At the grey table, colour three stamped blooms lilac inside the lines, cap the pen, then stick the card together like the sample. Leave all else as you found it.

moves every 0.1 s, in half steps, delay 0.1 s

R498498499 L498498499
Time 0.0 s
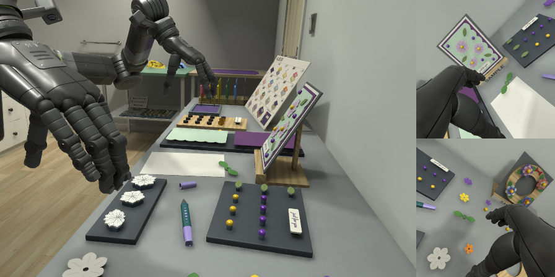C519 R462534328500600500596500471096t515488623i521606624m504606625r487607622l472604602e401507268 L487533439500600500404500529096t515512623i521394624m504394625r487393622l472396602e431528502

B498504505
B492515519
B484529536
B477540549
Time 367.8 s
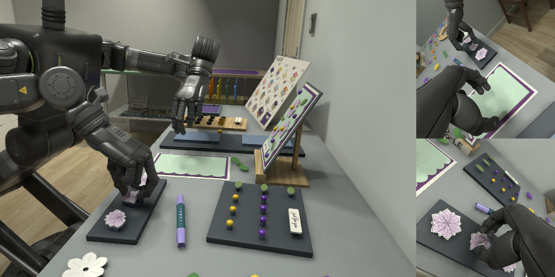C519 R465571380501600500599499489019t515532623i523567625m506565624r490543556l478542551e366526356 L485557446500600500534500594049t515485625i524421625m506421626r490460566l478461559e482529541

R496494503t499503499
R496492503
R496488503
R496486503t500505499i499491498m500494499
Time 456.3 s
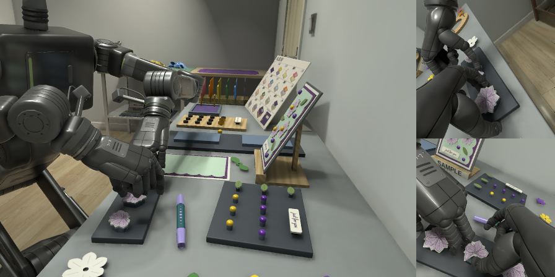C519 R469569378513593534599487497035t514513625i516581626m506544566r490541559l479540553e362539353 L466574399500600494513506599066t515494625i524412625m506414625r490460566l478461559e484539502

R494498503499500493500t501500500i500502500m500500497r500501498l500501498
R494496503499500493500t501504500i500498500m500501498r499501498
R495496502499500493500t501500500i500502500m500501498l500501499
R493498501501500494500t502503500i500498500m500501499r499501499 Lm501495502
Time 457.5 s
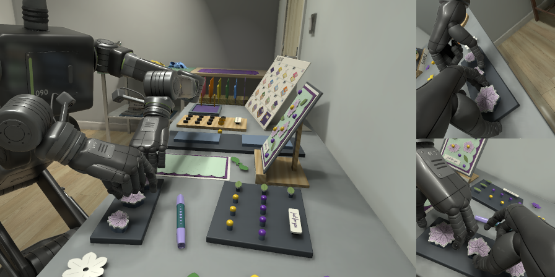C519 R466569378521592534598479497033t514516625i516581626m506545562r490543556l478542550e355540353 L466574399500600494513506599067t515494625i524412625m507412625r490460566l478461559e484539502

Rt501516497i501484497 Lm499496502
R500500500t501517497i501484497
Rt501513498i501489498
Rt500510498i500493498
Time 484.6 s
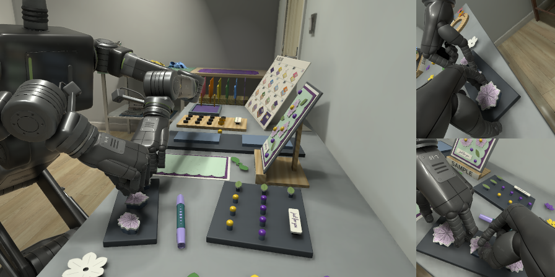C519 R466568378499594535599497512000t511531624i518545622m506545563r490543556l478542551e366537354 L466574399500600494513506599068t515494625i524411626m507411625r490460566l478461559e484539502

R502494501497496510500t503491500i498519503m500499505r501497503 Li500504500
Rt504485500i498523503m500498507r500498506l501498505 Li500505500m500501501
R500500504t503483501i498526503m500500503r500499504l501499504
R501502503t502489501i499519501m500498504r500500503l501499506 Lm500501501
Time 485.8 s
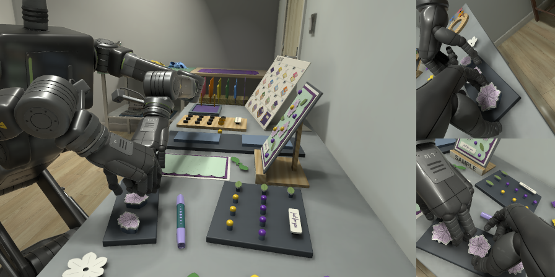C519 R467569378496594534599499513032t515514624i515579625m506544574r490540566l478539559e369537354 L466574399500600494513506599066t515494625i524413626m506412625r490460566l478461559e484539502

R499504502
R499504502 Li500502499
Lm500500501
hold
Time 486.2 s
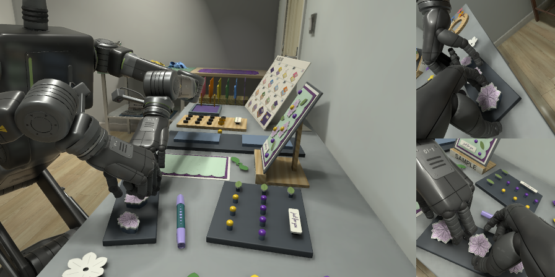C519 R467570378496594534599500513032t515514624i515579625m506544574r490540566l478539559e368537354 L466574399500600494513506599066t515494625i524414625m506413626r490460566l478461559e484539502

R501498503 Li500501500
hold
Li500501501
R498502504 Li500501501
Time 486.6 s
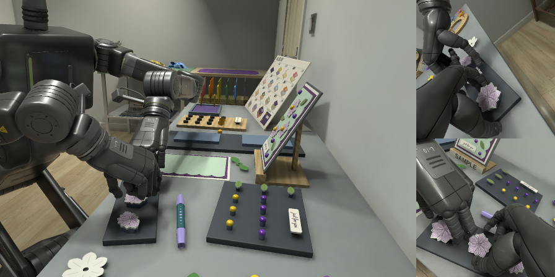C519 R467570378496594534599499513032t515514624i515579625m506544574r490540566l478539559e368537354 L466574399500600494513506599066t515494625i524414625m506413625r490460566l478461559e484539502

R500508504500502500500 Lm500499501
R500512504t500503500i500497500
R500512504500502500500t500508499i500493499m500500498r500500499l501500499 Li500501500
R498510504t500501500i499500500m500499500r500500501l501500500 Li500500499
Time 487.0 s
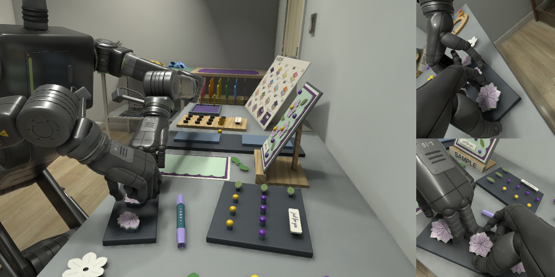C519 R467572378496594534599499512029t515516624i515576625m506544574r490540566l479539559e368539354 L466574399500600494513506599066t515494625i524414626m506413625r490460566l478461559e484539502

R499506502t500505500i500495500m500500499r500500499
Rt501510499i501491499m500500497r500500497l500500498
R501500503t501514498i502486498m500500497 Li500500501
Rt501515497i502487497m500500497r500500497 Li500500501m500498501
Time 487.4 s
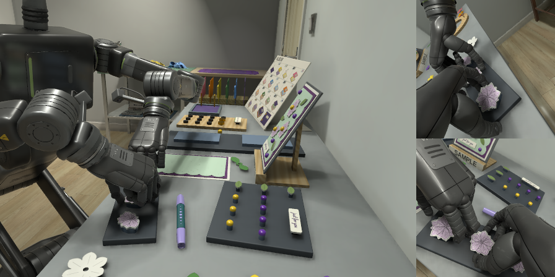C519 R467573378496594534599500512026t515518624i515574625m506543571r490540563l479540557e368539354 L466574399500600494513506599066t515494625i524413625m506413625r490460566l478461559e484539502

Rm500500497r500500497l501500498
Rt501516497i502486497m500500497l501501498
Rt500514498i501487498m500500497r500500497l501501498
R501496503m500500497r500500497l500500498
R501494503
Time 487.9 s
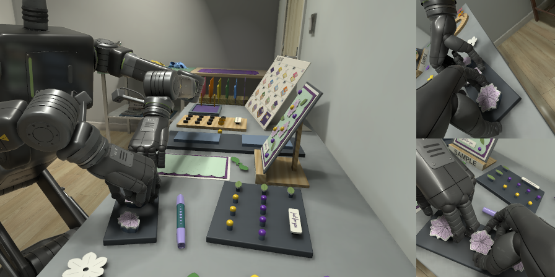C519 R467573378496594534599500512025t515519624i515573625m506543567r490540560l479540555e368539354 L466574399500600494513506599066t515494625i524413626m506413625r490460566l478461559e484539502

R501492503t501516497i502485497m500500497r500501497l500500498 Li500500499m500497501
R500490504t503516497i502485497l500501498
R500486504t503512498i502488498m500501497
R500486504t504516497i503485497r499501499l500501499
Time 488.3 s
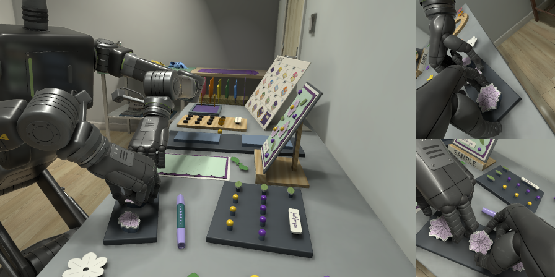C519 R467573378496594534599500512022t513521624i514572625m506544564r490541557l479541552e368539354 L466574399500600494513506599066t515494625i524413625m506414625r490460566l478461559e484539502

R499486506r499501499l500501499 Li500500501m500496502
R499490506t503518496i502483496m500501500 Lm500495502
R499496506i502484496r500502499
Ri502484496
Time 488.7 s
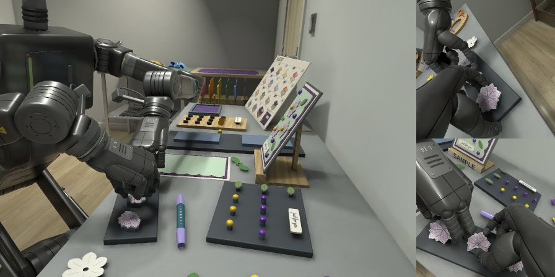C519 R467570378497594534599499511009t516532622i515567624m506545563r490542556l478542551e368538354 L465574399500600494513506599066t515494625i524413626m506414625r490460566l478461559e484539502

Rt500501500i502491498r500501500 Lm500494502
R495500504t500496502i501497500m500499502r500500502l501499501
Rt499497501m500499504r500499503l501499502
Lm500493502
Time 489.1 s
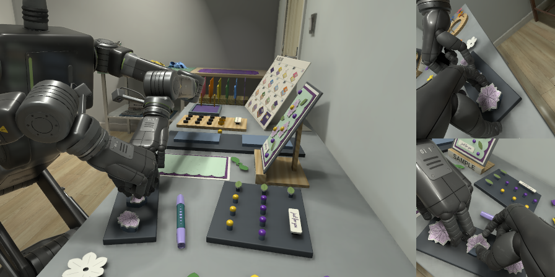C519 R467570378497594534599499511011t516529623i515565624m506545564r490543557l478541552e368538354 L465574399500600494514506599066t515494625i524413626m507414625r490460566l478461559e484539502

Rt500502499m500500503r500499503l500499503
R500504504
Lm500492502
R498506504m500500502
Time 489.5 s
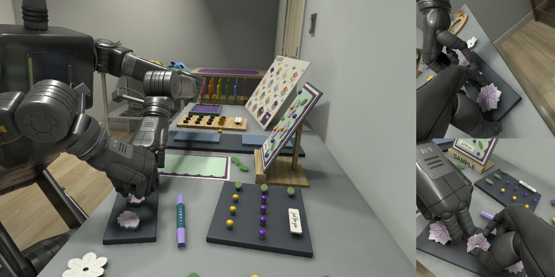C519 R467570378497594534599499511013t515527623i515567625m506544567r490541560l478540555e368538354 L465574399500600494514506599066t515494625i524413626m507414625r490460566l478461559e484539502

Rt500502500 Lm499492502
R497506505
Rr500500501 Lm499492502
Lm499491502
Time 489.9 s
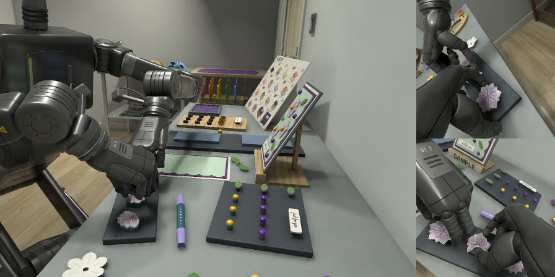C519 R467570378497594534599499511014t515527623i515568625m506544568r490541560l478540555e368538354 L465574399500600494514506599066t515494625i524413626m507414625r490460566l478461559e484539502

hold
hold
R498506504
R498508504e500496500 Lm499490501
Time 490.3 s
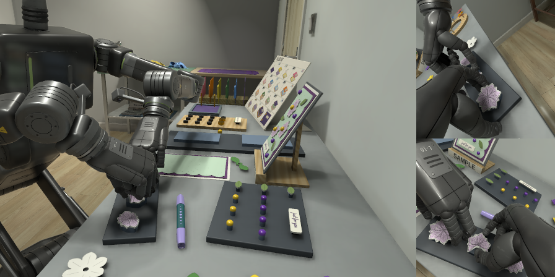C519 R467570378497594534599499511015t515526624i515568625m506544569r490541561l478540555e368538354 L465574399500600494514506599066t515494625i524413626m506414625r490460566l478461559e484539502

R497510505
R497510505t499505499i501493498
R499510506t499506499i501492498m500500499r500500499
R500510504t499508499i502490498l501500499
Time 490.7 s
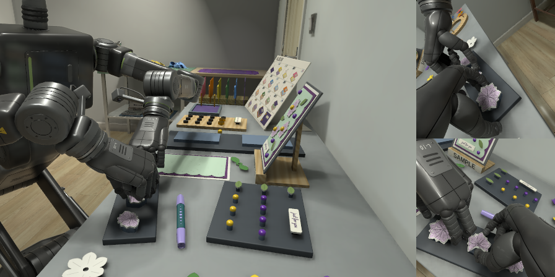C519 R467571378497594534599499511016t516525624i515569625m506544569r490541561l478540555e368537354 L465574400500600494514506599067t515494625i524413626m506413625r490460566l478461559e484539502

Rt499509499i502489498m500500498r500500498
Rt499510498i502488497m500500498l500501498 Li500500499
R497508505t499511498i502487497r500501498
Rt499512497i502486497m500501498r500501498
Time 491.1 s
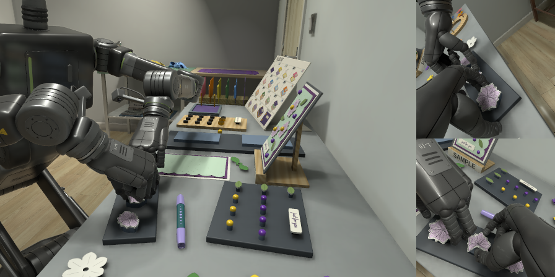C519 R467571378497594534599499511015t516526624i515568625m506544566r490541559l478540554e368537354 L465574400499600494514506599067t515494625i524413625m506413625r490460566l478461559e484539502

Rt499513496i503485496m500501498l500501499 Lm499490501
Rt499514496i503484496m500501498r500501498l500501498
Rm500500498 Li500500501
R497504505
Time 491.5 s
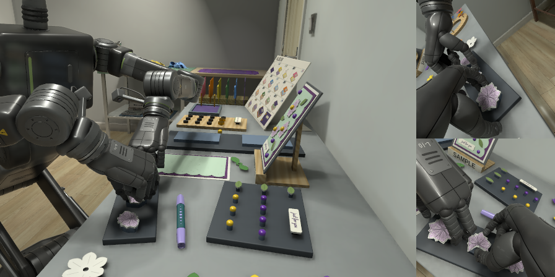C519 R467571378497594534599499511015t516526624i515568625m506545564r490543557l478542551e368537354 L465574400499600494514506599067t515494625i524413625m506413625r490460566l478461559e484539502

R496500507 Lm499490502
R494496508
R494494508
R494492508
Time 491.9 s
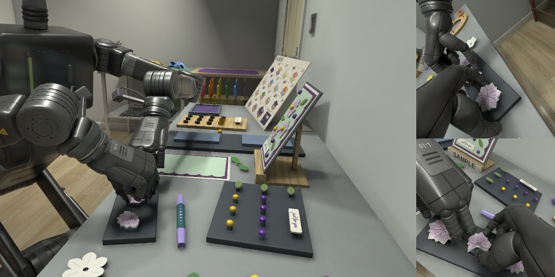C519 R467571378497594534599499511015t515527624i515568625m506545563r490543557l478542551e367537354 L465574399499600494514506599067t515494625i524413626m506413625r490460566l478461559e484539502

R495490509 Lm499489502
R494490508t500509498r499500499
Rt500503499i502490497 Li500500499
Rt500498500i501495499m500500502r500499501l501499501 Lm498489502
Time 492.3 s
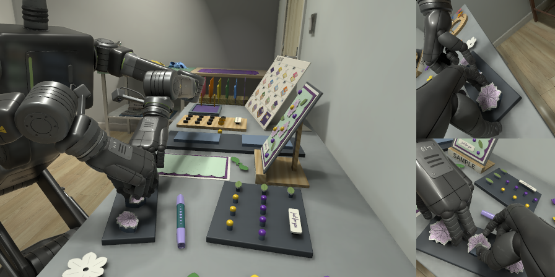C519 R467570378497594534599499511010t514531623i515567625m506545563r490543556l478542551e367537354 L465574399499600494514506599067t515494625i524413626m507413625r490460566l478461559e484539502

Rm500499503r500499503l501499502
R498498508501498503500t501500500m500499504r500499504l501499503
R499498506
Rm500500502l500499502 Li500500501
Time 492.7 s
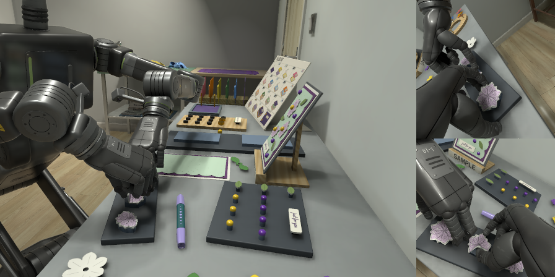C519 R466570378497594534599499511014t513527624i515568625m506544567r490542560l479541554e367537354 L465574400499600494514506599067t515494625i524412625m507412625r490460566l478461559e484539502

Rt502503499m500500502 Lm497489501
Rr500500501
Li500501500m497490501
R499498506m500500501r500499501l501500501
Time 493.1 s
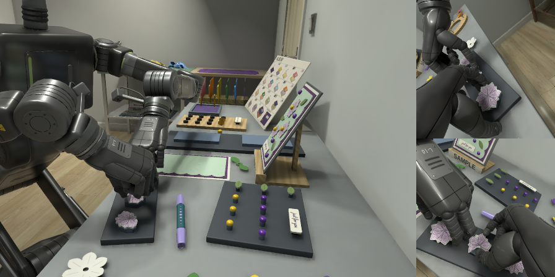C519 R466570378497594534599500511013t513527624i515568625m507543568r490542561l478540555e367537354 L465574399499600494514506599067t515494625i524412626m506412625r490460566l478461559e484539502

R498496504t502503500m500500502r500499501
R498494504l501500501
R498494504r500500501
hold
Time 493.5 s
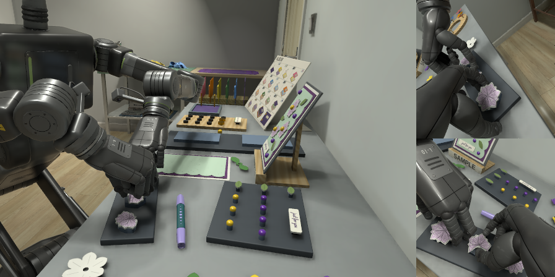C519 R466569378496594534599500511013t514527624i515568625m507543570r490541562l479540556e368537354 L465574399499600494514506599067t515494625i524412626m506412625r490460566l478461559e484539502

Lm498491501
R500496504
hold
R500498504
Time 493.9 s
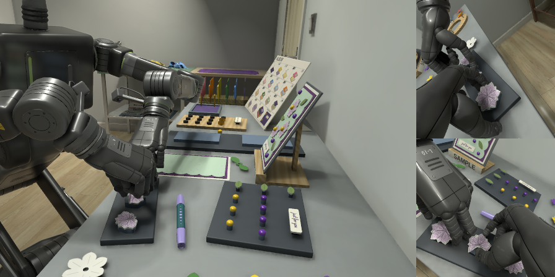C519 R466569378496594534599500511013t514528624i515567625m507543570r490541562l479540556e368537354 L465574399499600494514506599068t515494625i524412626m506411625r490460566l478461559e484539502

Li500502500
Lm499492502
Rt502503499
Lm499493502
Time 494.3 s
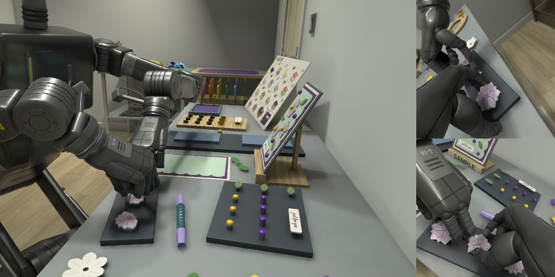C519 R466569378496594534599500511012t514528624i515567625m507543570r490541562l479540556e368537354 L465574399499600494514506599068t515494625i524412625m506411625r490460566l478461559e484539502

Lm499493501
hold
R497500505500500500500 Lm499493501
R497500505500502500500
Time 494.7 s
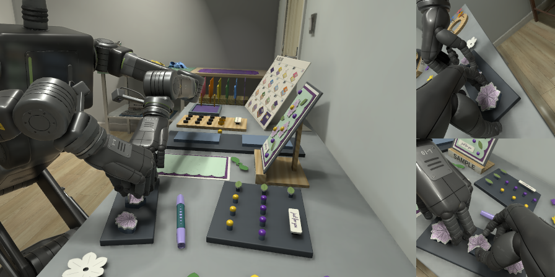C519 R466569378496594534599500511012t515528624i515567625m507543570r490541562l479540556e367537354 L465574399499600494514506599068t515494625i524412625m506411625r490460566l478461559e484539502

R497500505500504500500 Lm499494501
R497500505 Li499502499
hold
hold
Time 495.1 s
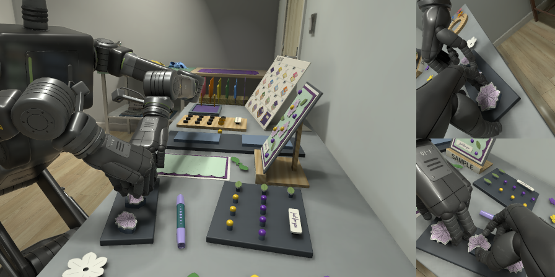C519 R466569378498594534600499509012t515528624i515567625m507543570r490541562l479540556e367537354 L465574399499600494514506599067t515494625i523413625m506412625r490460566l478461559e484539502

R497502505
Li500502501m499495502
Li501502501
hold
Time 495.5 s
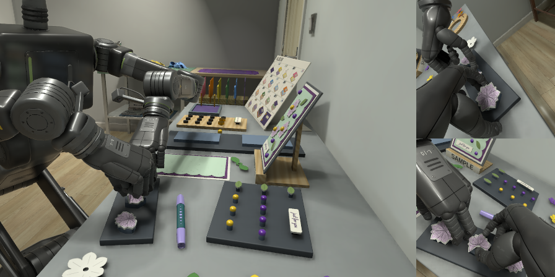C519 R466569378498594534600499509012t515528624i515567625m507543570r490541562l479540556e367537354 L465574399500600494514506599067t515494625i523413625m506412625r490460566l478461559e484539502

hold
Li500501500
hold
hold
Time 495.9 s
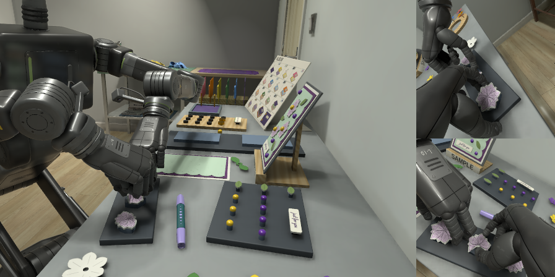C519 R466569378498594534600499509012t515528624i515567625m507543570r490541562l479540556e367537354 L465574399499600494514506599067t515494625i524413625m506412625r490460566l478461559e484539502

R499504506t500501500i501498500
Rt499500500i500499500 Lm499495502
R499504506501500503500t500499500i500501500
Rt500499500i500501500
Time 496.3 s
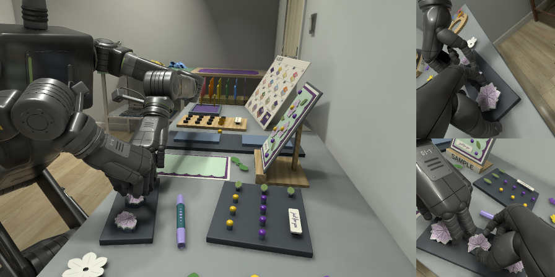C519 R466569378497594534600500509015t515526624i514569625m507543570r490541562l479540556e367537354 L465574399500600494514506599066t515494625i524413625m506413625r490460566l478461559e484539502

Li501500500
hold
Rt501511498i502488498m500500503r500499503l500499503
Rt503523493i504476493m499500500r500500501l500500501 Li499500500
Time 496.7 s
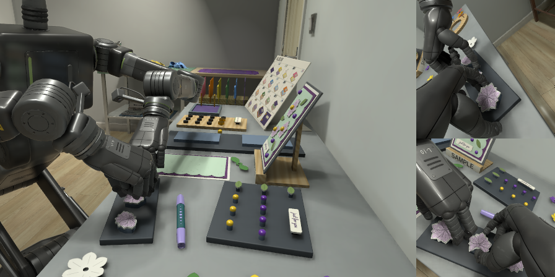C519 R466570378497594534600500509017t515525624i514571625m507543570r490541562l479540556e367537354 L465574399500600494514506599067t515494625i524413625m506413625r490460566l478461559e484539502

Rt504533488i506467487m500500497r500501497l500501498 Li499500500m499494501
R497502505t502520493i504475491m500500497r500500497l501501497
Rt501512496i503485496m500500497r500500497
Rt501513495m500501498r500501497l500501498
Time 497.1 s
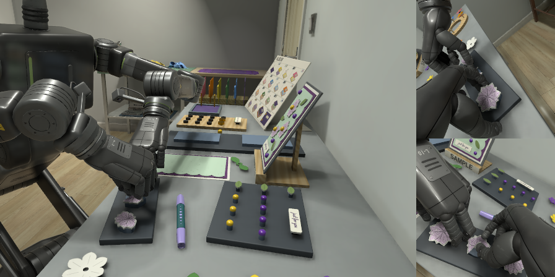C519 R467569378498594534600499508000t516536622i516557621m506543568r490541561l479540555e367537354 L465574399499600494514506599067t515494625i523413625m506413625r490460566l478461559e484539502

Rt501513495i502490497r500501498
Rt501513495i502488496m500501498r500501498
Rt501513494i502487495l500500499
R495508509t501513494i502486495
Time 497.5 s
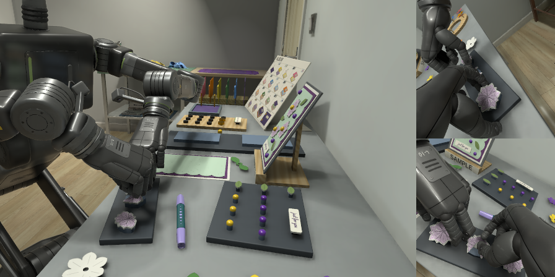C519 R467569377498594534600499508000t517541621i517558622m506544566r490542559l478541553e367537354 L465574399499600494514506599067t515494625i523413625m506413625r490460566l478461559e484539502

Ri502486495
Rt500505498i501492497
Rt499499501i500498500
Rt499494504i499505503m500499508r500498507l501498506
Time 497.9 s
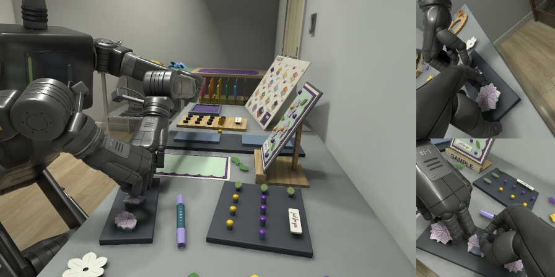C519 R466569378498594534600499508000t517545619i517553621m506544565r490542558l478541553e367537354 L465574399500600494514506599067t515494625i523413625m506412625r490460566l478461559e484539502

Rm500499507r500499506l501498505
Rm500500505r500499504
R497510505499500502500i499504501
Rm500500499l500501499
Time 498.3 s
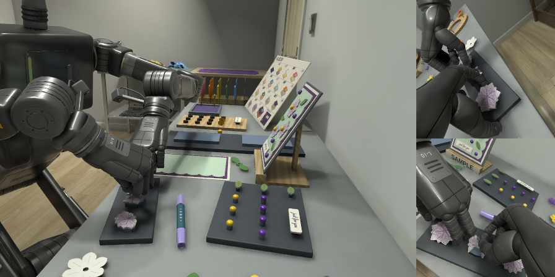C519 R466569378498594534600499508000t516543621i517555623m506544572r490540564l479539558e367537354 L465574399500600494514506599067t515494625i523413625m506412625r490460566l478461559e484539502

Rr500500499
Rt500497501i500502501
R497512505t500499500i500500501l500499500
Ri500500501r500500501l500499501 Li501500500
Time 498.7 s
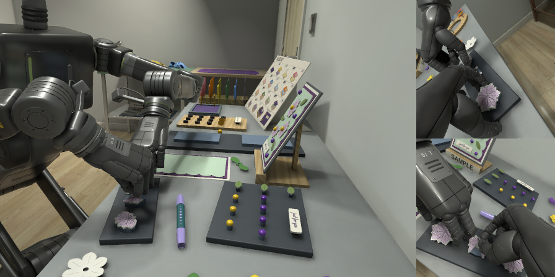C519 R466569378498594534600499508000t516543621i516556623m507543571r490540563l479540557e367537354 L465574399499600494514506599067t515494625i523413625m506412625r490460566l478461559e484539502

R495514504t500499500i500501500 Lm500495502
R495516504m500500501
R497518505499498502500
Li499500500m499495502
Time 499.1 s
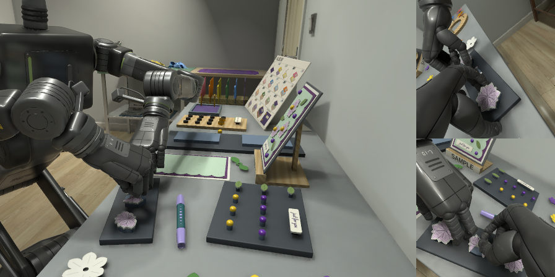C519 R466569378498594534600499509000t516543621i517556623m507543572r490540564l478539558e367537354 L465574399500600494514506599067t515494625i524413625m507412625r490460566l478461559e484539502

R498518504t500498501i500502500
Rt500497501
R498520504i499502501
Rt499497502
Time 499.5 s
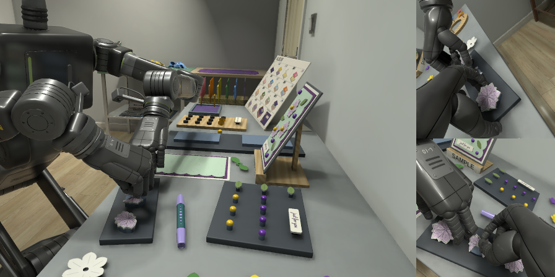C519 R466570378498594534600499509000t516543620i517557622m507543572r490540564l478539558e367537354 L465574399500600494514506599067t515494625i523413625m506412626r490460566l478461559e484539502

Rt499492504i498507503m500500502r500500502l501500501
Rt499493503i499506502m500500499r500500499l501501500 Lm499496501
Rm500500498l500501498
Ri499504501r500500497
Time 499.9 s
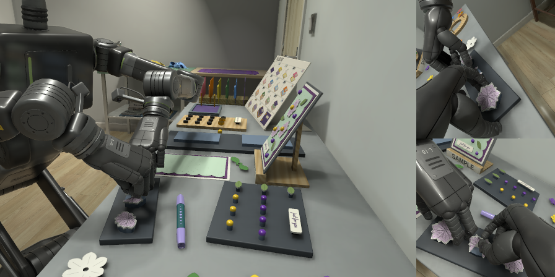C519 R466570378498594534600499509000t516542621i516560624m507543572r490540564l479539558e367537354 L465574399500600494514506599067t515494625i523413625m506412626r490460566l478461559e484539502

Rt499493502i499503501l500500499
Rt500494502i500499500
Rm500500499r500501499l501500499
R494516503501500503500
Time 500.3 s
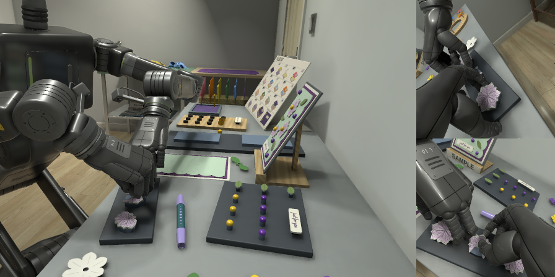C519 R466570378498594533600499509000t516543621i515565625m507543570r490541562l479540556e367537354 L465574399500600494514506599067t515494625i523413625m506412625r490460566l478461559e484539502

R494512503t499495502m500501498
R494508503
R494504503
R494502503
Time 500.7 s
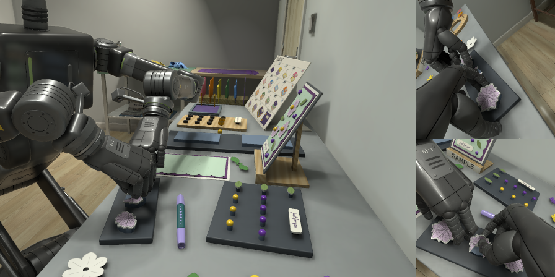C519 R466570378498594534600499509000t516543621i515564625m507544568r490541561l479540555e366537354 L465574399499600494514506599067t515494625i523413625m506412625r490460566l478461559e484539502

R495500504
R498500504
R498500504
hold
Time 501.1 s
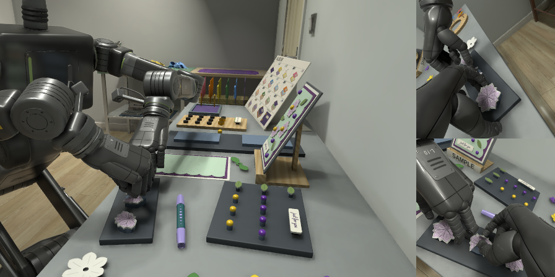C519 R465569378497594534600500509000t516541622i515565625m507544568r490541561l479540555e366537354 L465574399499600494514506599067t515494625i523413625m506413625r490460566l478461559e484539502

hold
R498500504t500499501i500499500
R499498502t500501500i500499500 Lm500496501
Rt500500499i500501500
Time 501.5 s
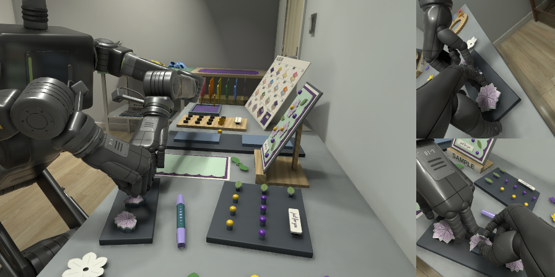C519 R465569378497594534600500509000t515540622i515565625m507544568r490541561l479540555e366537354 L465574399500600494514506599067t515494625i523413625m506413625r490460566l478461559e484539502

R501500503t500499500i500502500
Rt500498500
R501502503
hold
